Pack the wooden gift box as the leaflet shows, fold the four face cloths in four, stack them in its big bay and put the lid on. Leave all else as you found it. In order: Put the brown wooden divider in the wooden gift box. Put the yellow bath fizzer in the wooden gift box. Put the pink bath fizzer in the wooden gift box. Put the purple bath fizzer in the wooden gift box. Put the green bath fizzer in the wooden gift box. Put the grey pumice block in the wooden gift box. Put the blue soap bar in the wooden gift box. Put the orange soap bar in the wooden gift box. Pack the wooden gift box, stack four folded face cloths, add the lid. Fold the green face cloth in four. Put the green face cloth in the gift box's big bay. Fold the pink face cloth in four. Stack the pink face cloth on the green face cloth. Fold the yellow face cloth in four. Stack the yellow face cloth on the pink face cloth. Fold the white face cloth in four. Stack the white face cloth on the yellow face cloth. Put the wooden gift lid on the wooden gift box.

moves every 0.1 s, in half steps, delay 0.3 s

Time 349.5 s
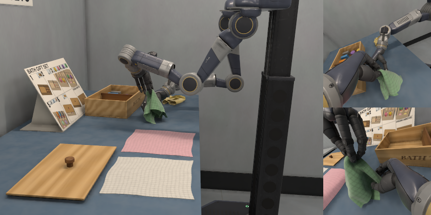C515 R490611645493557418400500508022t515527625i521563626m504565626r487563622l472566609e597582682 L489586638534594506492509401000t515460624i522449626m504448625r488453622l472451609e533567586

Rt500505500i500492499m500494500r500494499l500495500
Rt500506500i500492499m500494500r500494500l500495500
Rt500506500i500493499m500494500r500495500l501495500
Rt500506500m500494500r500495500l501495500
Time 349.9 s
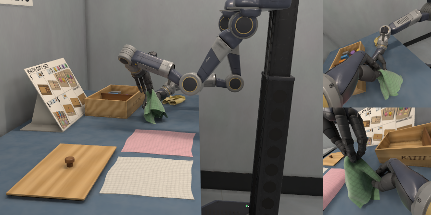C515 R490611645493557418400500508008t515533625i521555626m504558626r487555622l472560609e597582682 L489586638534594506492509401000t515460624i522449626m504448625r488453622l472451609e533567586

Rt500507499m500494499r500496500l500495500
Rm500499499l500495500
Rt501519493i499490496m500496497l500496500
Rt503531486i498483492m501494496
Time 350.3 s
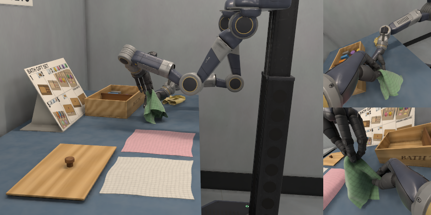C515 R490611645493557418400500508000t515536626i521550626m504551626r487549622l473554609e597582682 L489586638534594506492509401000t515460624i522449626m504448625r488453622l472451609e533567586

Rt505539480i497478490m501491496
Rm501492496
hold
hold
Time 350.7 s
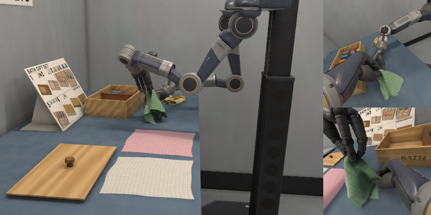C515 R490611645493557418400500508000t515539625i521550626m504549624r487547622l472549609e597582682 L489586638534594506492509401000t515460624i522449626m504448625r488453622l472451609e533567586

R504500501
hold
hold
R502502499
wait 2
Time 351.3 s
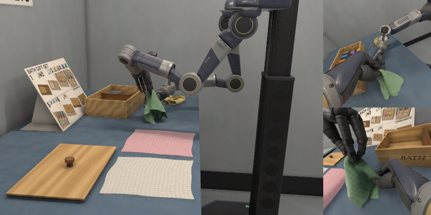C515 R490611645493557418400500508000t515539625i521550626m505549625r487547622l472549609e597582681 L489586638534594506492509401000t515460624i522449626m504448625r488453622l472451609e533567586

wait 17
R503500505504500499500 L502506500500500502500
R503502513506500500500 L502512500499500504500
R503504519510500501500 L502518500500500506500
R502504525513500499500 L501522502500498508500
R501502527513500497500 L501524502500498508500
